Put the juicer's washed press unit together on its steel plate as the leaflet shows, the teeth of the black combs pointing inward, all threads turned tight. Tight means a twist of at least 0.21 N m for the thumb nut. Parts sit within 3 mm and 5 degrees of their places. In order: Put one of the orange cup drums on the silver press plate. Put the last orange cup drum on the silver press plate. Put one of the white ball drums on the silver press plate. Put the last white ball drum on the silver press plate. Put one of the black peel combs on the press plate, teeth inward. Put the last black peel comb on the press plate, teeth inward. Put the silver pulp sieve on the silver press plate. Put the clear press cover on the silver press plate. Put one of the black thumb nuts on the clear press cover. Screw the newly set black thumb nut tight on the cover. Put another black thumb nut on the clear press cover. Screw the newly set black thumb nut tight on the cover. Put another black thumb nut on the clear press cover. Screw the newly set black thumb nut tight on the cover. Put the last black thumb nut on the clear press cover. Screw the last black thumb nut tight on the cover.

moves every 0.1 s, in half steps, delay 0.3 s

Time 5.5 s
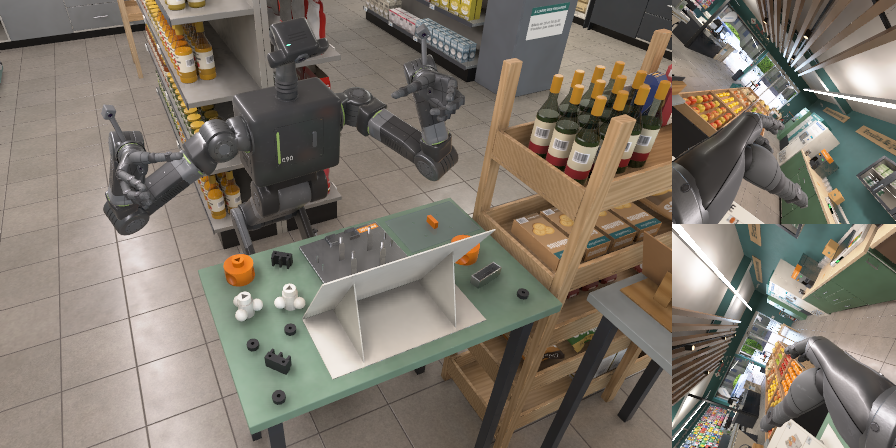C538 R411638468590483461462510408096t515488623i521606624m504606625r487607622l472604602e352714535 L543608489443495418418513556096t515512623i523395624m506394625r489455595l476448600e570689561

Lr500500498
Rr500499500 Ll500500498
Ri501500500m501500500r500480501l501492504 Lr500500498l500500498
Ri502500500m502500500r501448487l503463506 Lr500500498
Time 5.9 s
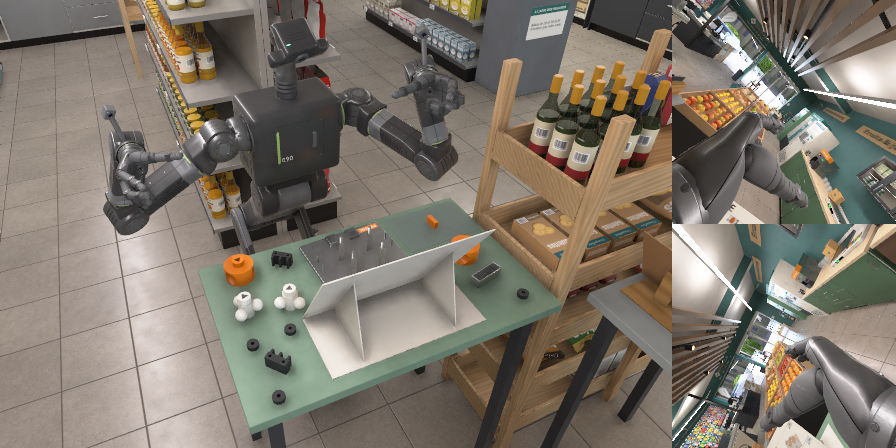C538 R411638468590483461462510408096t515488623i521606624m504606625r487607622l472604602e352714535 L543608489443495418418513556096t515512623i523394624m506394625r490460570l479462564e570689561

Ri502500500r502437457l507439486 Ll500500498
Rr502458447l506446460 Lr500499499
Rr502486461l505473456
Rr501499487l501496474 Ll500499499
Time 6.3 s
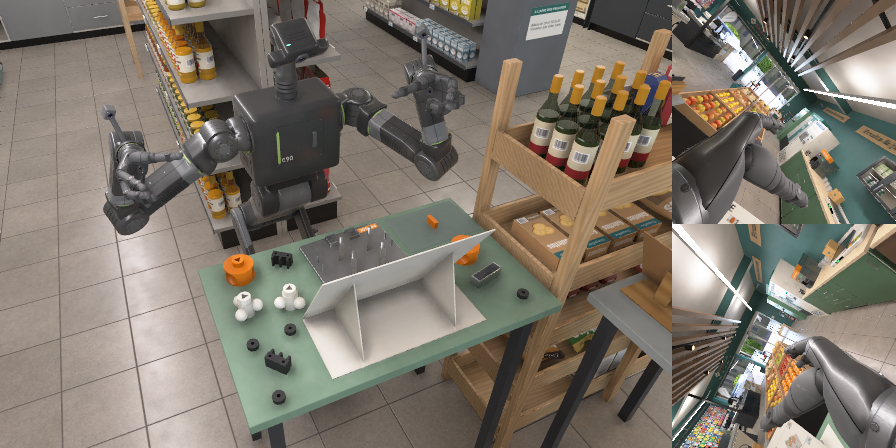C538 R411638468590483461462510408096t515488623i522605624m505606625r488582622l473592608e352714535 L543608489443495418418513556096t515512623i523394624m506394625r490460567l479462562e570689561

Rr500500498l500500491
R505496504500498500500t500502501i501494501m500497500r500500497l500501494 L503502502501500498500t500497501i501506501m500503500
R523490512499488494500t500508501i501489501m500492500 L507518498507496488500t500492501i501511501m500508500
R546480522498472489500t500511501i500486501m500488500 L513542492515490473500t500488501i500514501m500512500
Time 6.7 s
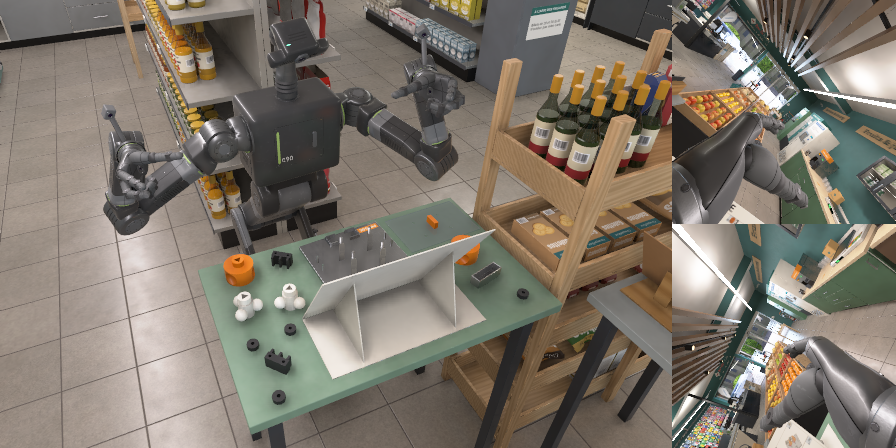C538 R411638468590483461462510408096t515488623i523606624m506606625r490540569l479538565e352714535 L543608489443495418418513556096t515512623i523394624m506394625r490460566l478461560e570689561

R574466542498452476500t500512501i500488500m500488500 L527574487526484457500t500488500i500512500m500512500
R591450559498436466500t500512500i500489500m500488500 L542598486537482450500t500489500i500511500m500512500
R590436574503424455500t500512500i500489500m500488500 L555610493542484449500t500488500i500511500m500512500
R575426577508420449500t500512500i500495500m501488500 L559610501542486454500t500487500i500505500m500512500
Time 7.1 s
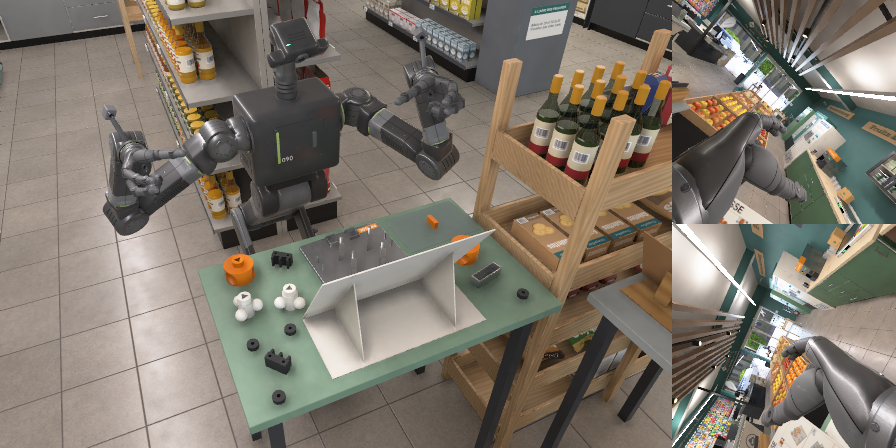C538 R417635471594478473475511404082t515497624i524592626m506597625r490540566l479539559e353713533 L545615487447508416418519554082t515502624i524408626m506404625r490460566l478461559e574689564

R551418572515420442500t500505500i500495500m501495500 L563610509541490458500t500495500i500505500m500505500e540504554
R529416559523424438500t500504500i500497500m500495500 L563606516542492464500t500496500i500503500m500505500
R508418536535428436500t500503500 L565604526542494466500i500502500m500501500
R495422514545434436500t500502500 L565604533543496469500t500489499i499505499m500506499r500500498l501500499
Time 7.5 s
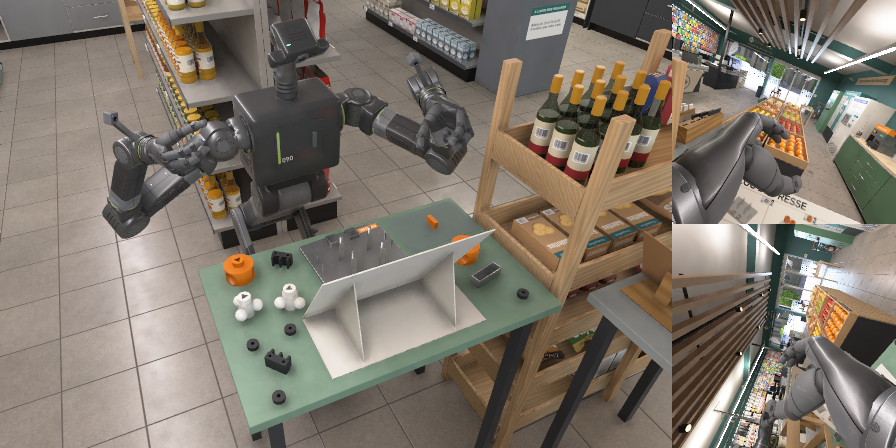C538 R433621487584449519530513405055t515511625i524581626m506582625r490540566l479539559e357711525 L556639486465547419421532552054t515488624i524419626m506418625r490460566l478461559e582690574

R486432482554442440500t500511499i500494499m500494499r500500498l500500498 L562602538542498474500t499500500i500501500m501501500r500500499l501500500
R484446454564446443500t500501500i500499500m500499500r500500499l501500500 L558602545544500478500t500492499i500505499m500505499r500500499l500500499
R490466426572452449500i500501500m500501500l500500501 L555602553544502480500t500503500i500498500m500499500r500500501l500500501
R497488406579458454500r500500501 L552602558545506483500i500498500
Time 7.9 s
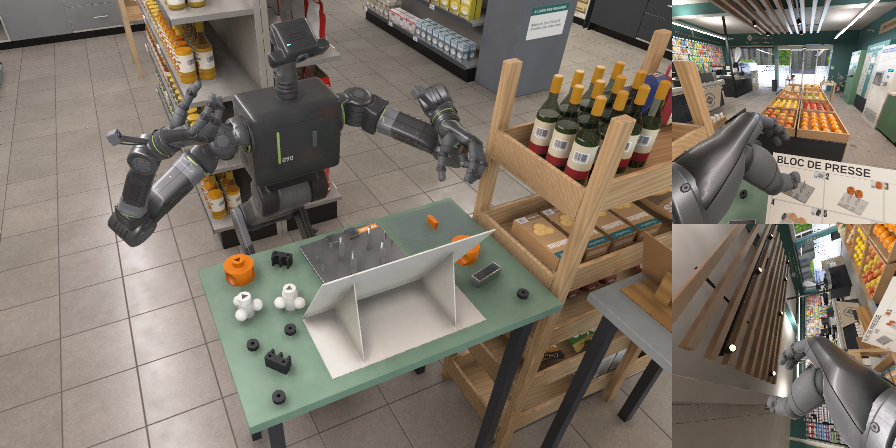C538 R432604493540413531575511435049t515514625i524579626m506579625r490540566l479539559e363710517 L570661492482575436426533559044t515482624i523423625m506423625r490460566l479461559e588692585

R510514396583468464500 L547600562543508485500e521506560
R518536391585474473500e456400520 L541598562542510486500e519504561
R526558397583480482500e475420511 L536600566542512491500
R533576405581484488500e494444498 L530602567540512492500
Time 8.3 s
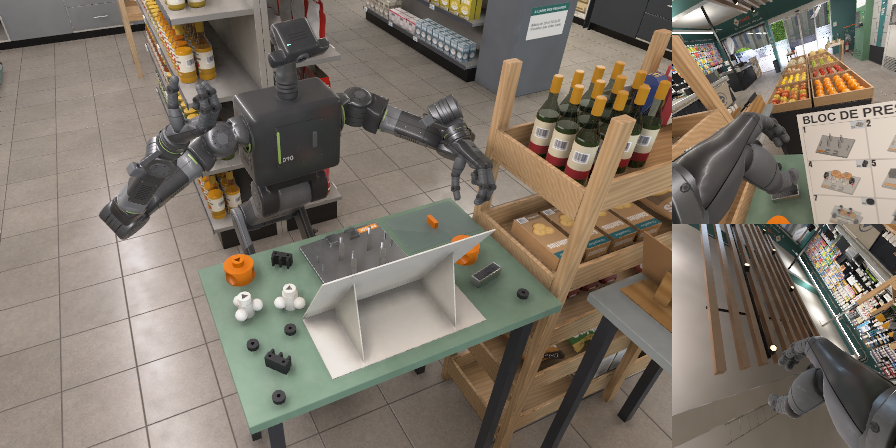C538 R430598478506400495593507464047t515516624i524578625m506578625r490540566l479539560e358700517 L580681501491591459431524568045t515482624i523423625m506423625r490460566l479461560e591694594

R538594418580486496500 L525600561535512493500
R541602434576486501500 L519590549526512495500
R542612449575488506500 L512572531515508496500
R542616464573488509500 L508552516505504496500
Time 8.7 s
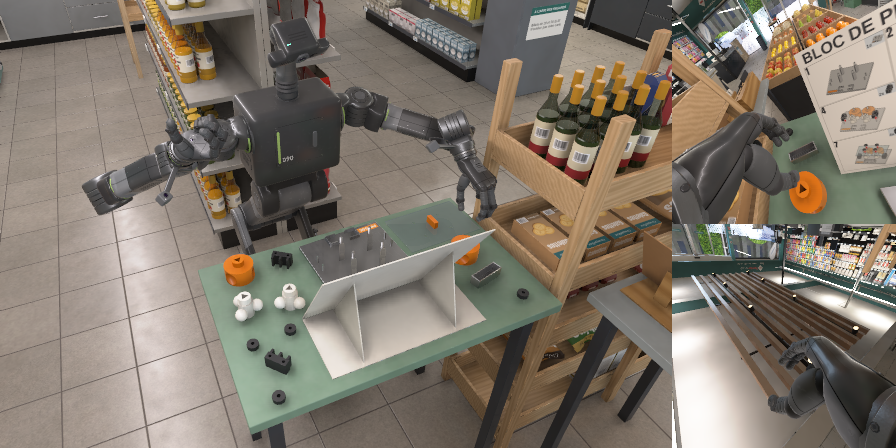C538 R434609455496419441598508483048t515515625i524578625m506578625r490540566l478539560e353684519 L587702516496599487438508578047t515484624i523422625m506422625r490460566l479461560e594696606

R539620481572488513500 L502528507
R536624494571488515500 L500510503
R530626510570490517500
R525626523570490519500
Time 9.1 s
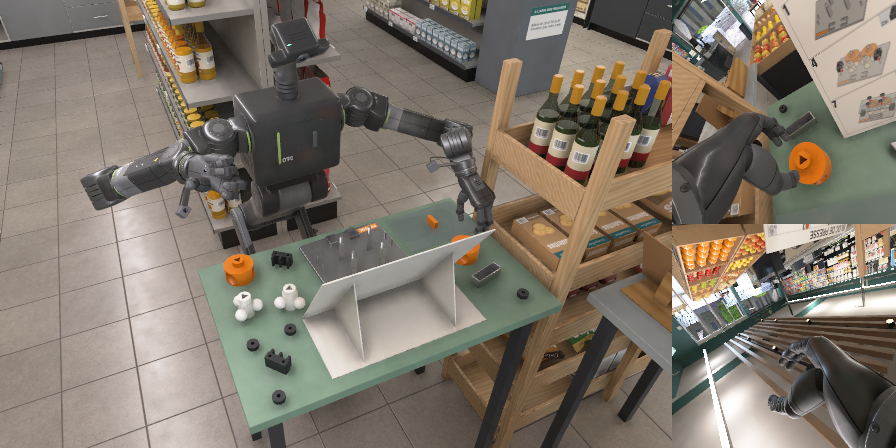C538 R444637441505465406598517499048t515515625i524578625m506578625r490540566l478539560e355679516 L590718523499600500443500582047t515484624i523422625m506422625r490460566l479461560e594700615

R518620540568488523500
R511618553567486524500
R504612565567484524500
R497604575565484526500
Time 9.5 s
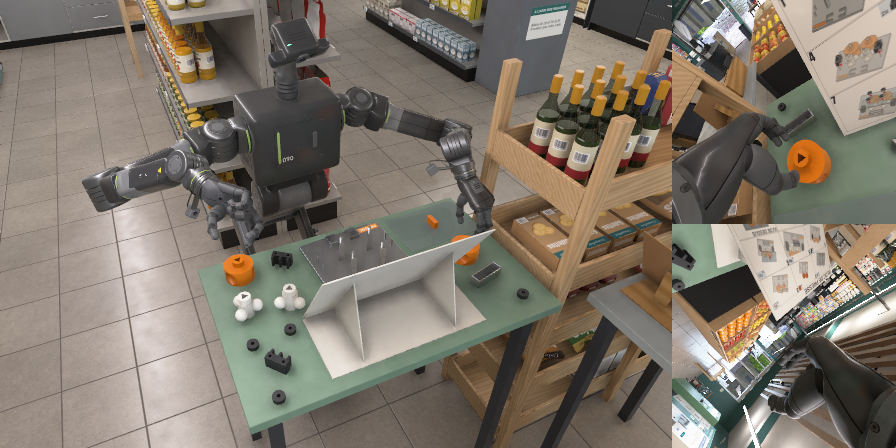C538 R450664443513514402595526517048t515515625i524578625m506578625r490540566l478539560e357679514 L590719523500600500443500582047t515484624i523422625m506422625r490460566l479461560e594700615

R489596586567482527500
R482590596567480530500
R474576603566478529500
R467566610564476527500
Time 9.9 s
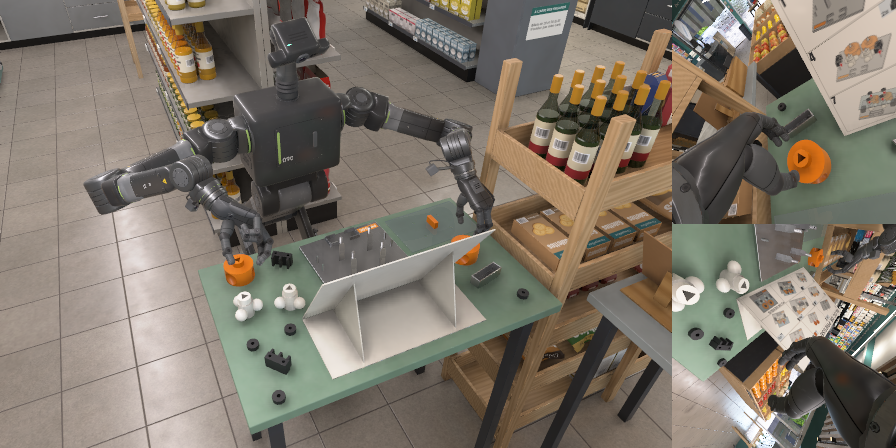C538 R450689457517558420586530540048t515515625i524578625m506578625r490540566l478539560e358680512 L590719523499600500443500582047t515484624i523422625m506422625r490460566l479461560e594700615

R459554614566474529500e500502500
R454546613564472527500e499502502
R454540603561472522500e498504503
R456540587551474518500
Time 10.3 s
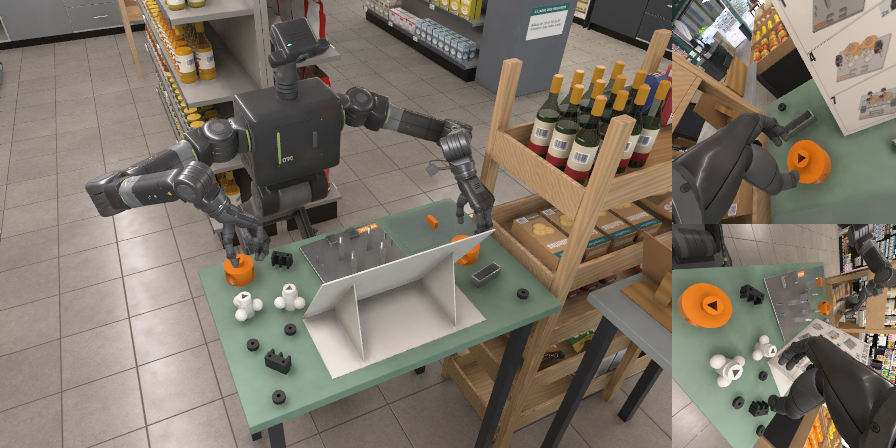C538 R444706480512589456572522565048t515515625i524578625m506578625r490540566l478539560e358681512 L590719523499600500443500582047t515484624i523422625m506422625r490460566l479461560e594700615

R466540560536482512500
R481536533520492507500
R492524514
hold
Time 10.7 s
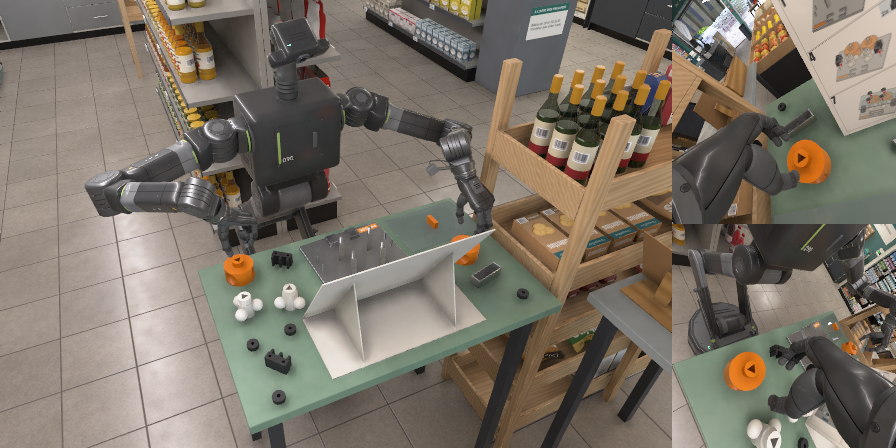C538 R435714500502600495555503583048t515515625i524578625m506578625r490540566l478539560e357682514 L590719523499600500443500582047t515484624i523422625m506422625r490460566l479461560e594700615

hold
hold
hold
hold
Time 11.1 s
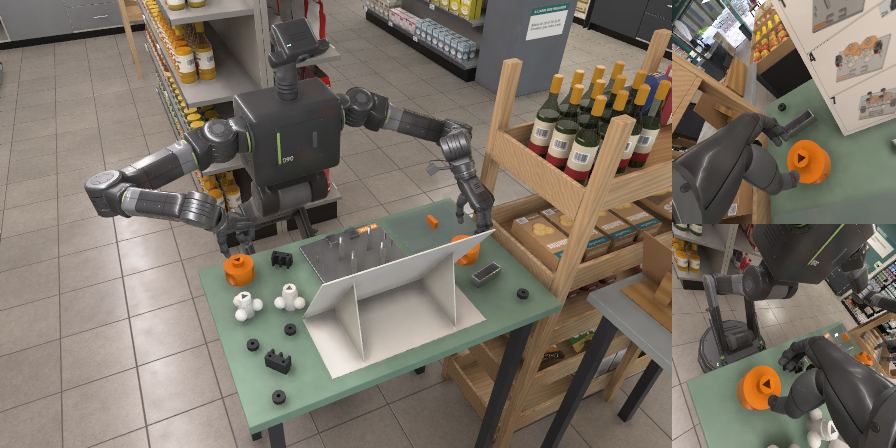C538 R433719503500600500554500584048t515515625i524578625m506578625r490540566l478539560e356683515 L590719523499600500443500582047t515484624i523422625m506422625r490460566l479461560e594700615

hold
L500498503
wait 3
R500514500t500501500m500499500
R500532500t500509499i500496499m500497499r500500499l501500499
R499548502t500503500i500498500m500498500r500501500 L500498500
R499550502t500504500i500498500m500498500
R500542503t501511498i499494500m500494499r500500498l500500498
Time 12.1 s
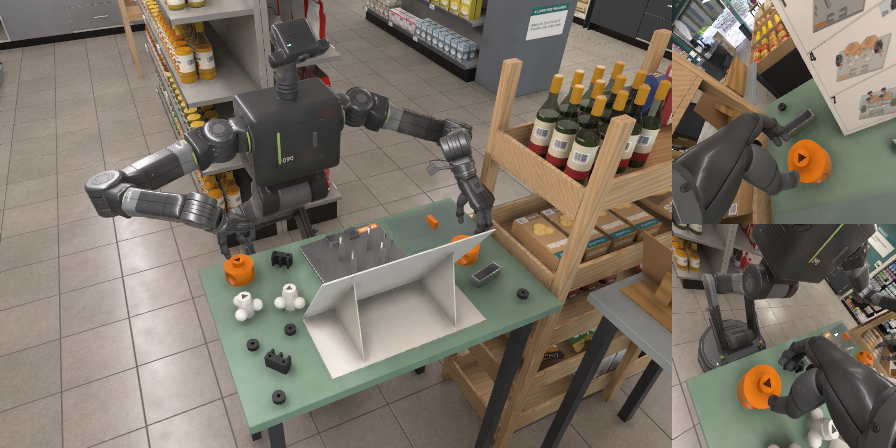C538 R433721503500600500554500584047t515516624i524578625m506578625r490540566l478539560e356683515 L590719523499600500443500582047t515484624i523422625m506422625r490460566l479461560e594700615

R499530502t500504500i500496500m500496500r500499500l500500501
R502514501t500503500i500496500m500496500r500500501l500500501
Rt499495501i501496500m500497501
Rm500496500
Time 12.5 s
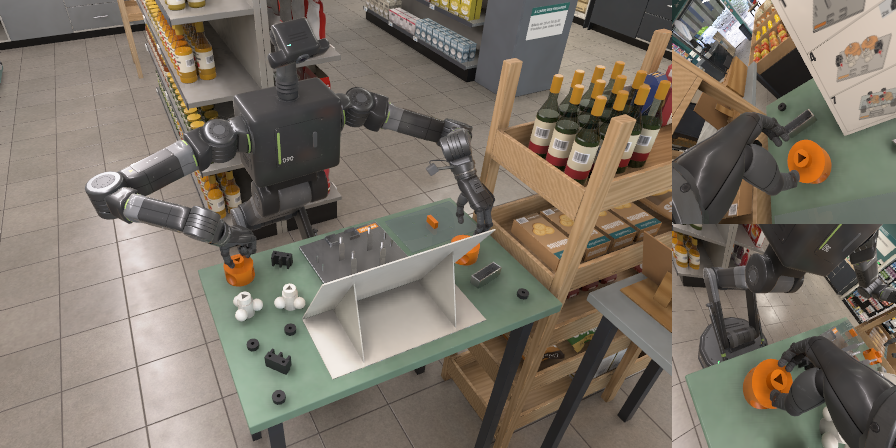C538 R433731503500600500554500584031t516526623i523572625m506572624r490540565l479539558e355685516 L590719523499600500443500582047t515484624i523422625m506422625r490460566l479461560e594700615

Ri500496500m500496500
Rt500510498i499496499m500496499r500500498l500500499
Rt502522494i498492498m500492497r500500497l500500497
Rt503529491i498488497m500490496
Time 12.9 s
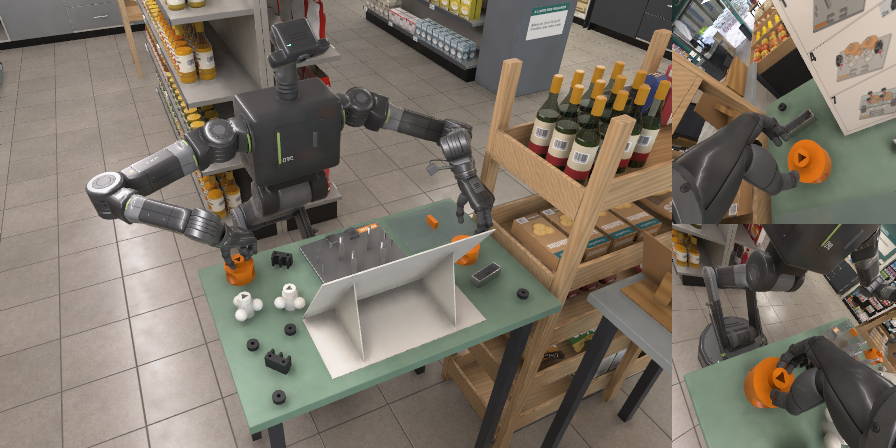C538 R433731503500600500554500584030t515523624i524568625m506568625r490540566l479539560e355685515 L591719523499600500443500582047t515484624i523422625m506422625r490460566l479461560e594700615

R502488501t503524493r500500497l501500497
R509466502500504500500i499487497r500500497l501501498
R534446500500514500500t501517495i499488497m500493498l501501498
R570438499500528500500t501509498i499494499m500497500r500500497l500500498
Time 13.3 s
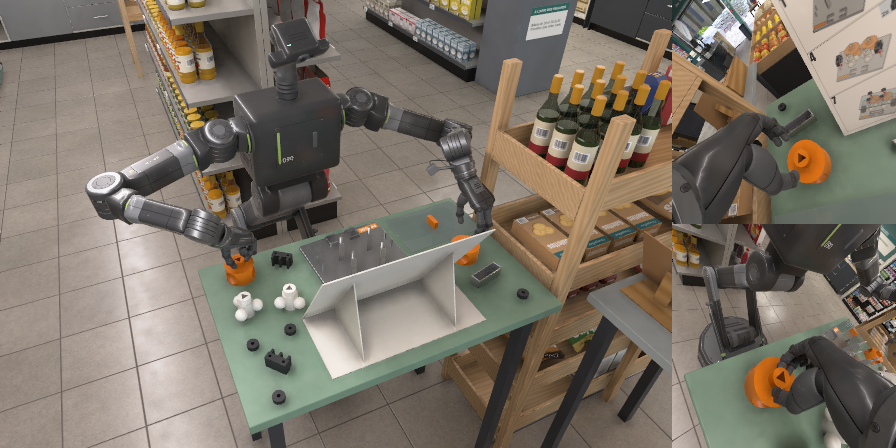C538 R433731503500600500554500584024t515528624i523569625m506566624r490540563l479539557e356685515 L590719523499600500443500582047t515484624i523422625m506422625r490460566l479461560e594700615

R598440498500540500500t501508498m500498499l500500498
R611444497500546500500t501507499i499495499r500500497l500500498e558500448
R616448498498548499500t501506499m500498499r499501497l500501498e562496449
R617452497498548499500t500505499i500496499e571492448
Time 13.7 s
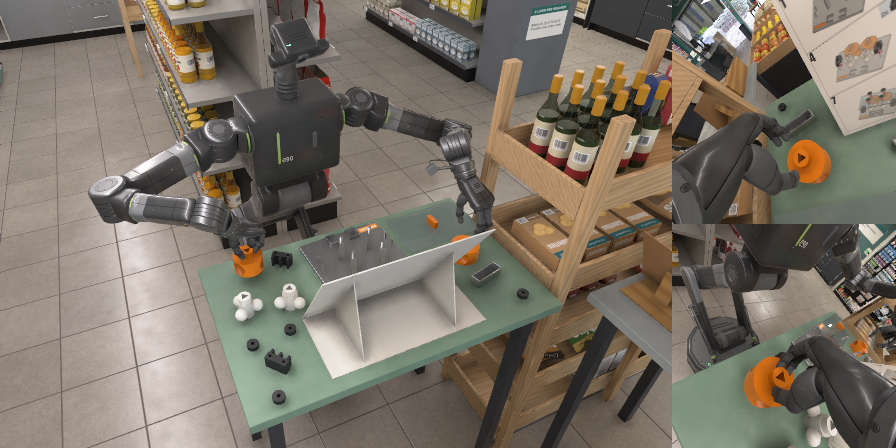C538 R442721503500600500565500576025t515528624i524569626m506567625r491540560l479540554e359685512 L590719523500600500443500582047t515484624i523422625m506422625r490460566l479461560e594700615

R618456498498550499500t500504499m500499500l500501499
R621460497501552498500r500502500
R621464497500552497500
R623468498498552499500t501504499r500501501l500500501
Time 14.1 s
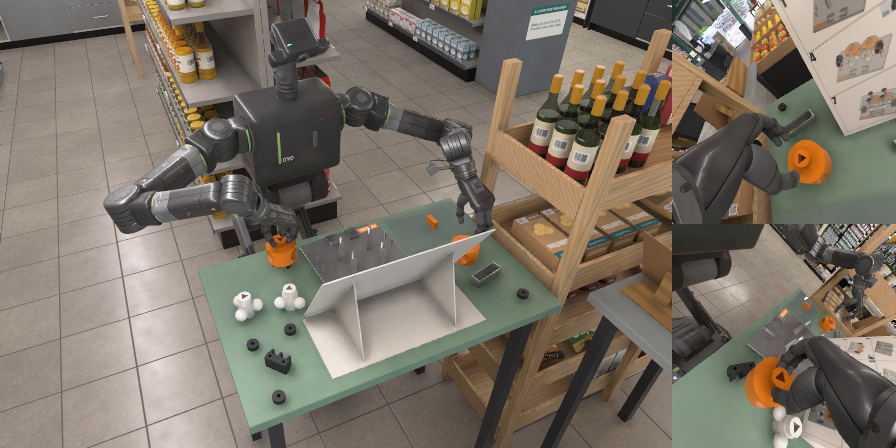C538 R469711502499600500588501547026t515527624i524569626m506567625r490541557l479541552e376685499 L591719523500600500443500582047t515484624i523422625m506422625r490460566l479461560e594700615

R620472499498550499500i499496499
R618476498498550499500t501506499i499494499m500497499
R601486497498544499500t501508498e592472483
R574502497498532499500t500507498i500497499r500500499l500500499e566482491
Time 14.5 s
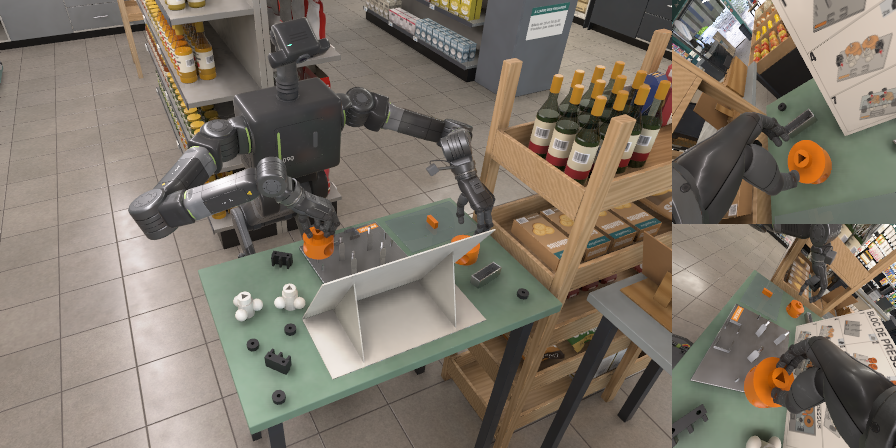C538 R490705502499600500598501518026t515526624i524569625m506567625r490542558l478541552e391682492 L591719523499600500443500582047t515484624i523422625m506422625r490460566l479461560e594700615

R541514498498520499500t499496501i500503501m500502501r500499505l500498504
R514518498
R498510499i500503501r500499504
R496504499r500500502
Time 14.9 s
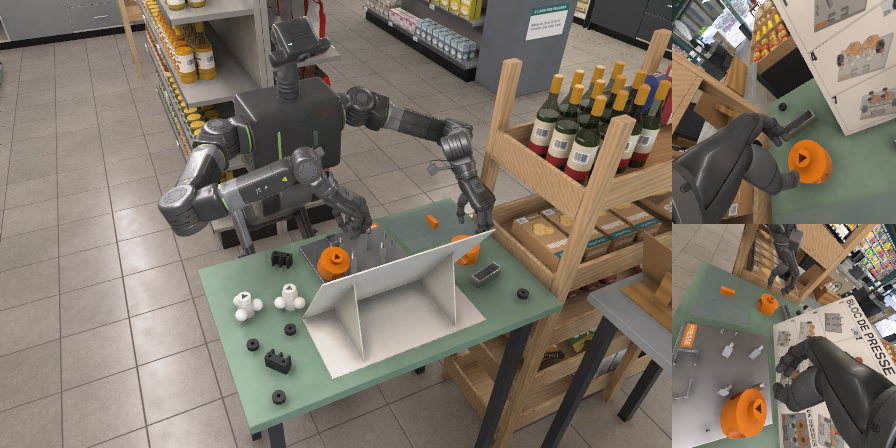C538 R510704502499600500600501490016t515533623i523564625m506565624r490542559l478541553e412677488 L591719523499600500443500582047t515484624i523422625m506422625r490460566l479461560e594699615

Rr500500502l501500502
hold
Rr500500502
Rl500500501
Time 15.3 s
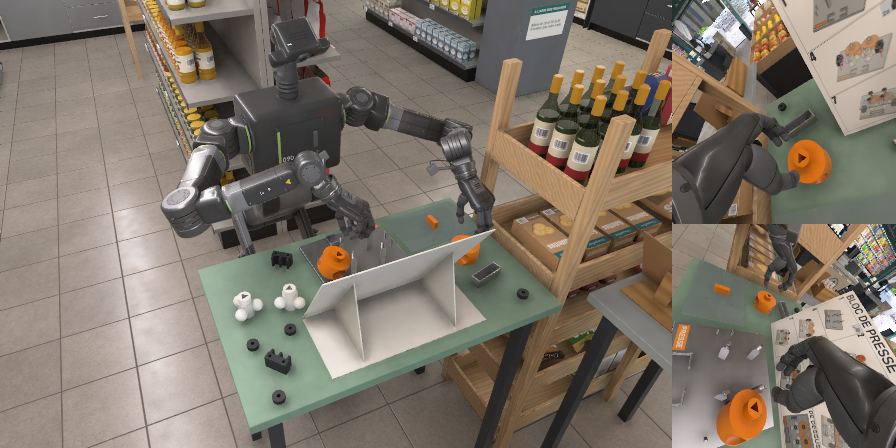C538 R510706501500600500599500489024t515528624i523567626m506566625r490541563l478539557e412678488 L591719523499600500443500582047t515484624i523422625m506422625r490460566l479461560e594699615

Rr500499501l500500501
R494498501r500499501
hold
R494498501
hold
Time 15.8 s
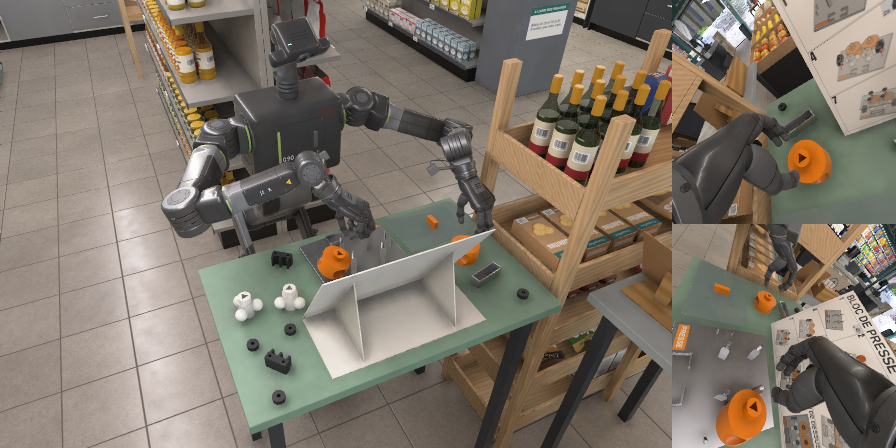C538 R510706501500600500599500489024t515527624i523567626m506566625r490540566l478539559e412678488 L591719523499600500443500582047t515484624i523422625m506422625r490460566l479461560e594699615

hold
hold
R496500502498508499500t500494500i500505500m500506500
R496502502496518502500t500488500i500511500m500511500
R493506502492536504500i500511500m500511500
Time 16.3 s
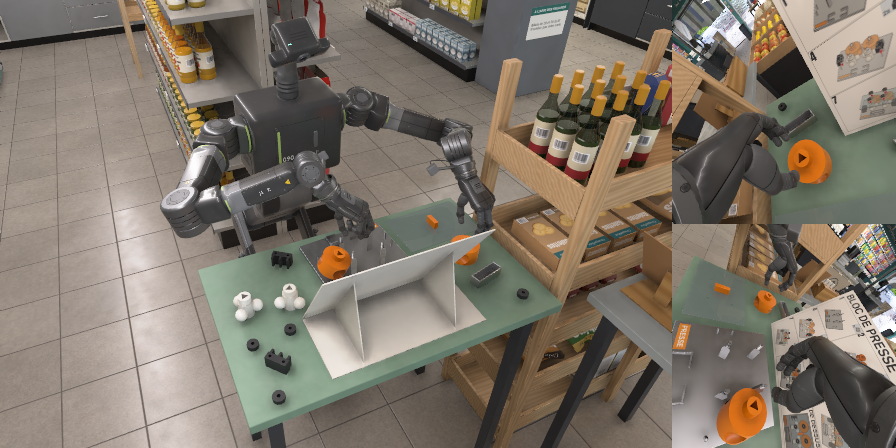C538 R510706501500600500599500489024t515527624i523567626m506566625r490540566l478539559e411678488 L591719523499600500443500582047t515484624i523422625m506422625r490460566l479461560e594699615

R492508504488550509500
R492512504486562512500
R493512502485568514500
R493514502487572515500
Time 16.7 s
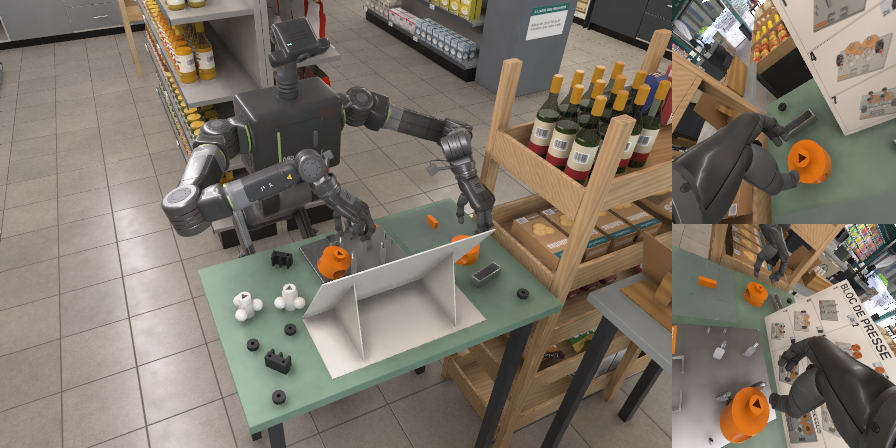C538 R509708501496600495595502467046t514516624i523578626m506578625r490540566l478539559e414676488 L591719523499600500443500582047t515484624i523422625m506422625r490460566l479461560e594699615

R492514501488572516500e582466510
R492516501491572518500e580446516
R493516500495572521500e578426525
R491514498497570520500e573424532
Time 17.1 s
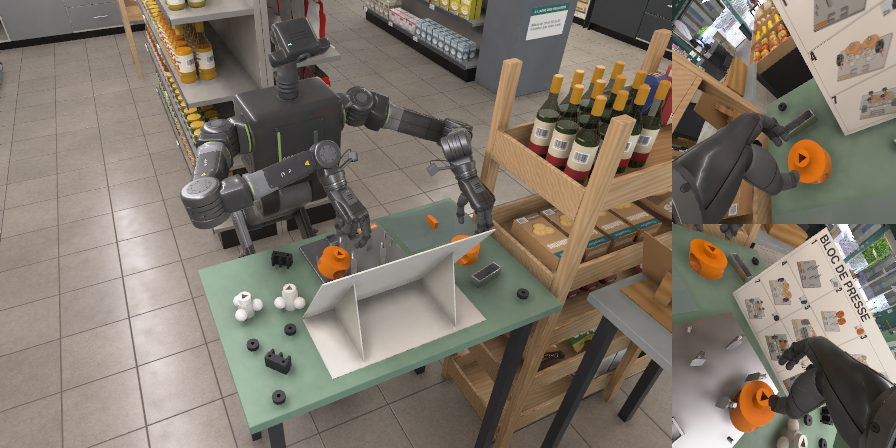C538 R507711501483598492568506427048t515516624i523579626m506579625r490540566l478539559e427670489 L591719523499600500443500582047t515484624i523422625m506422625r490460566l479461560e594700615

R491512498499566519500e566432536
R492510497501550513500e549448531
R494504498500536507500e532462524
R493506500501522506500e521480515
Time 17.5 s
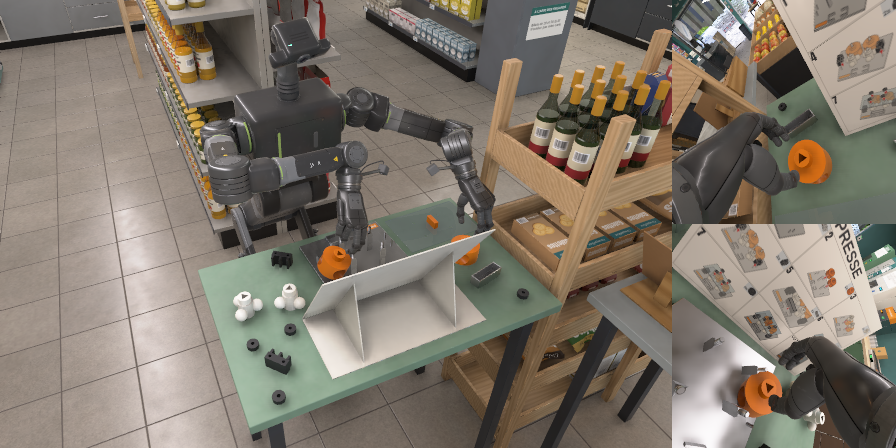C538 R505714502467594502524510404048t515516624i523579626m506579625r490540566l478539559e442656495 L591719523499600500443500582047t515484624i523422625m506422625r490460566l479461560e594700615

R496500499500512503500e516486512
R498498499500506503500
hold
R498498503500500500500
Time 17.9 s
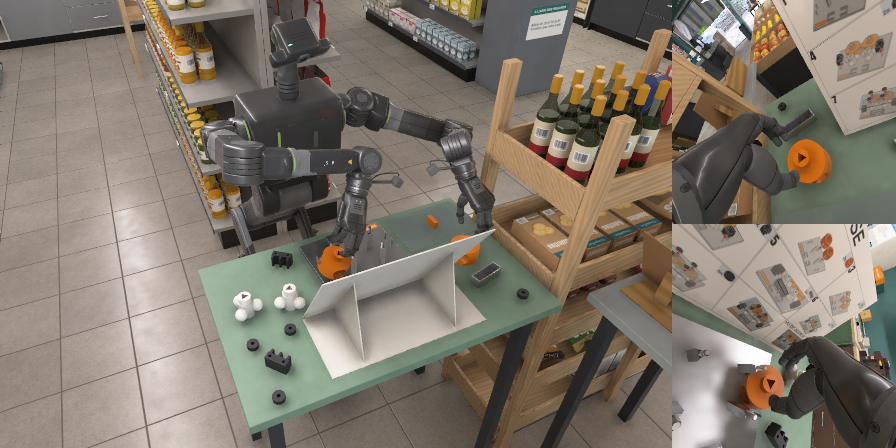C538 R505715501464593508505511401048t515516624i523579626m506579625r490540566l478539559e447650499 L591719523499600500443500582047t515484624i523422625m506422625r490460566l479461560e594700615

hold
R497498500
R494506501t500501500i500499500m500499500
R489522505t501508499i500496499m500497499r500500499
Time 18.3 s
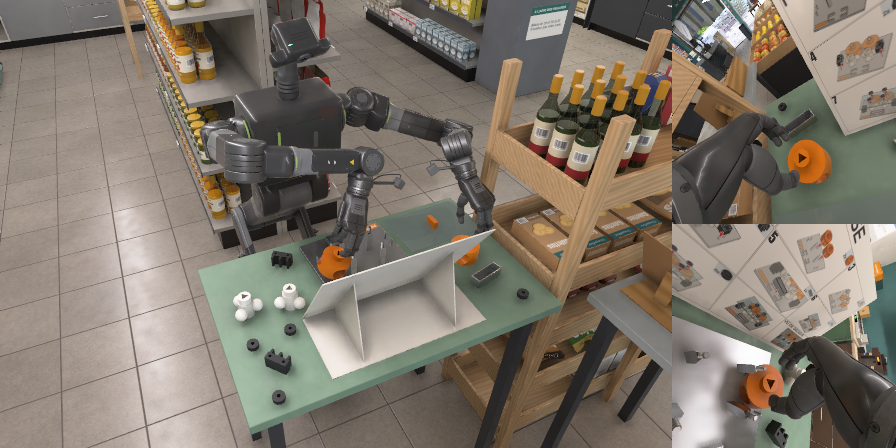C538 R505715501463592509504511401048t515516624i523579626m506579625r490540566l478539559e447650499 L591719523499600500443500582047t515484624i523422625m506422625r490460566l479461560e594700615

R484534505t500503500i500498500m500498500r499500500
R481538506t501505500i500497500m500498500r499500500
R482532504t501510498i500494499m500495499r500500498l501500498
R485526504t500503500i500496500m500496500r501500500l501500500
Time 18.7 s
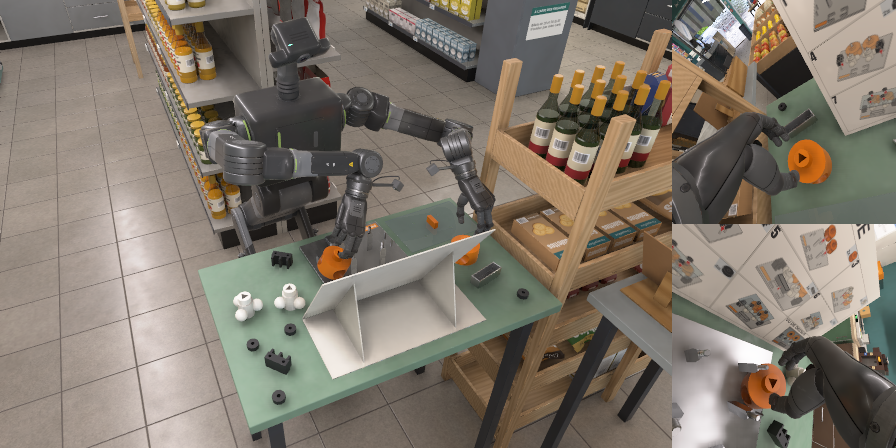C538 R504718502463593509504511401042t515519624i523576625m506577625r490540566l478539559e447651498 L591719523499600500443500582047t515484624i523422625m506422625r490460566l479461560e594700615

R490516503t500502501i500496501m500496501
Rt499500501i500497500m500497501
Ri500495500m500496501l500500501
Ri500497500m500499500
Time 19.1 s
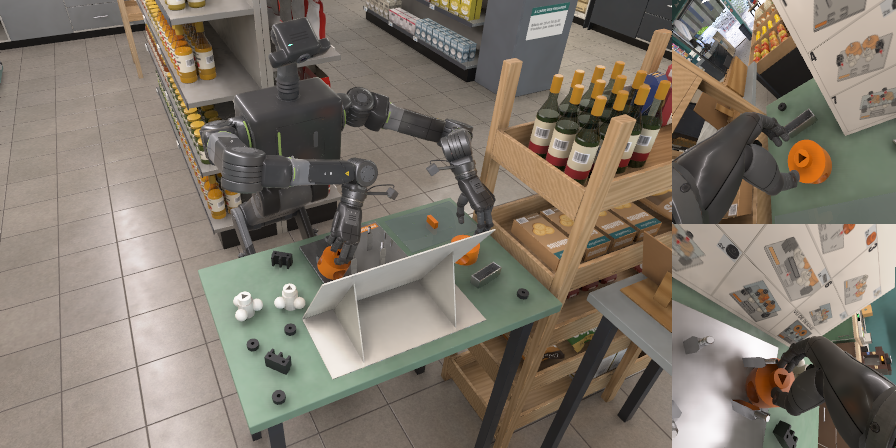C538 R501725502463593509504511401032t515525624i523572625m506572625r490540565l479539559e446655497 L591719523499600500443500582047t515484624i523422625m506422625r490460566l479461560e594700615

Rt501512497i500493499m500494498r500500498l500500499
Rt502522493i499489497m500490496r500500497l500500497
Rt502523492i499488496m499489496
R496498502t502520494m499490497r500500497l501500497
R493488502t501517495i498489497m500491497r500500497e496488502
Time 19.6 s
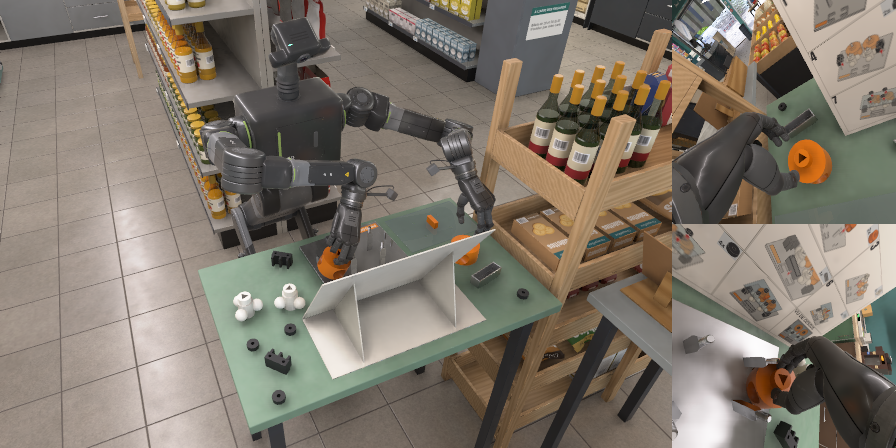C538 R501725502463593509504511401026t515527624i524568625m506569625r490540565l479539559e446655497 L591719523499600500443500582047t515484624i523422625m506422625r490460566l479461560e594700615

R488474503500500497500i498490498l501501498e490480503
R482462504495500486500t501510498i499494499m500495499r500500497l500500498e470474497
R479458505493498475500m500496499l500500498e450460498
R479456502492496464500r499501497l500500498e433448500
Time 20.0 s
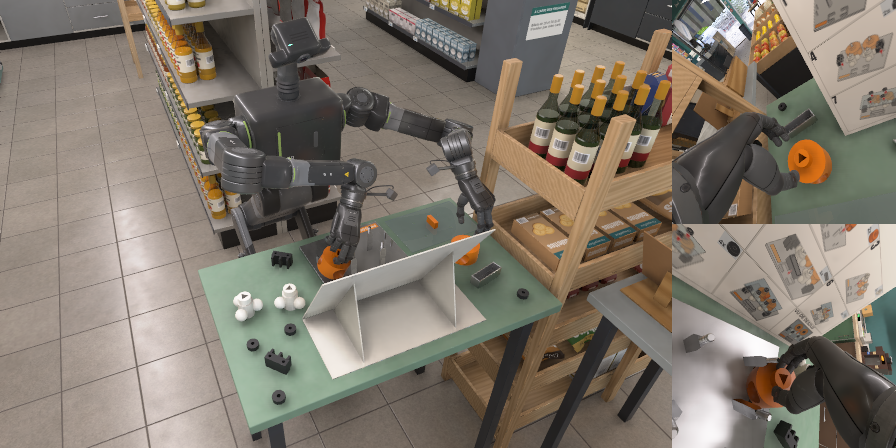C538 R500725503463592509504511401024t515528624i524567625m506568625r491540561l479539556e446654497 L591719523499600500443500582047t515484624i523422625m506422625r490460566l479461560e594700615

R480454503491496461500m500495498l500501498e427458498
R483448503493496462500e430474498
R490444503494498468500t500509498i499495499m500496499r500501499l500501499e441482499 L499498502501500498500
R506446499497498480500t500508498m500497499l500501499e469482505
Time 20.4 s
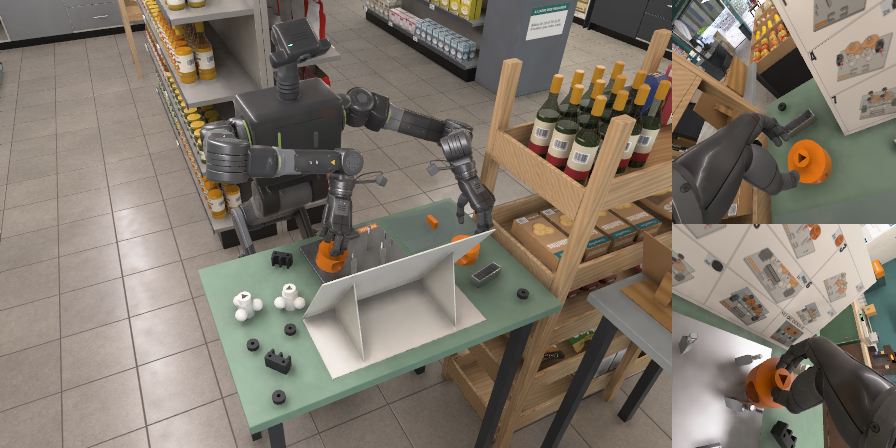C538 R497716503481598504508505400025t515527624i524567625m506568625r490540558l479540553e432645496 L591719523499600500443500582047t515484624i523422625m506422625r490460566l479461560e594700615

R520454497498500493500t500507498i499496499r500501499e501482508
R534474495r500501499e524488508
R542490494m500497499r500502499
R545500493t501508498
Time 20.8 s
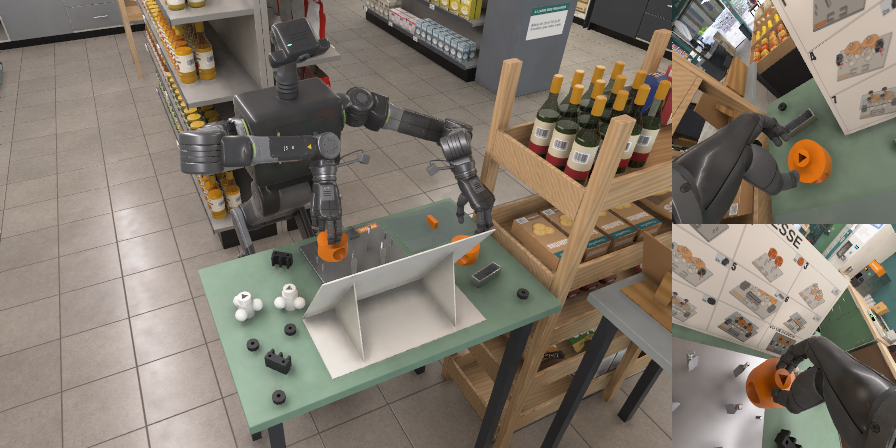C538 R498706503500600500510500400026t515527624i524567625m506568625r490541557l478541552e425641497 L591719523500600500443500582047t515484624i523422625m506422625r490460566l479461560e594700615

R542500494t501510498i499495499m500496499
R527500497t501511498i499494499 L494496501
R513502499m500495498
hold
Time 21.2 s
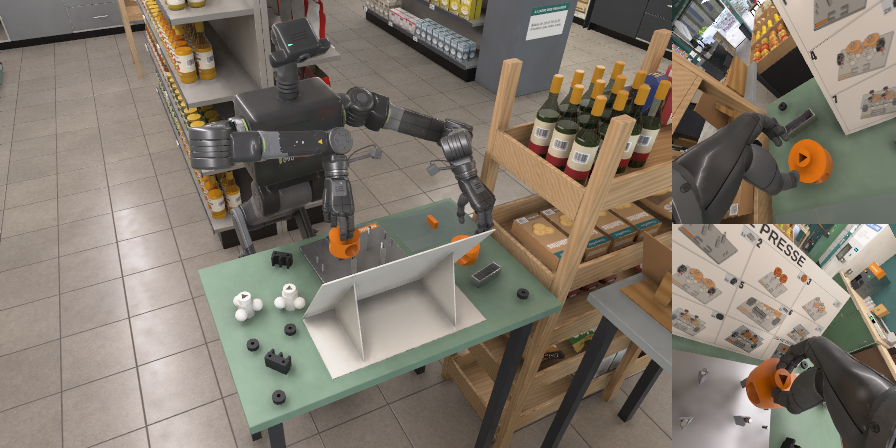C538 R507705501499600500509500400026t515527624i524567625m506568625r490543556l478542551e433641498 L591719523500600500443500582047t515484624i523422625m506422625r490460566l479461560e594700615

Rt501508498m500496499
Rt501507498i499496499m500497499
Rt501506499
Rt501505499i500497499m500498499r500499501l500500501
